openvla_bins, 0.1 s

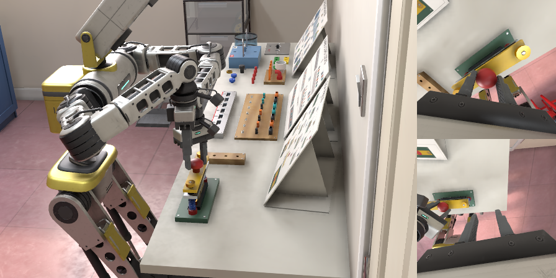R -52 18 1526, 5 89 45, -1 45 -89, 39. L -37 70 1767, 6 89 45, -85 28 -45, 43. Base. Camera 986, -5 -89 -45

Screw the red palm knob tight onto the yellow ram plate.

128 128 128 128 128 128 91 128 128 128 127 103 116 123 128 128 128
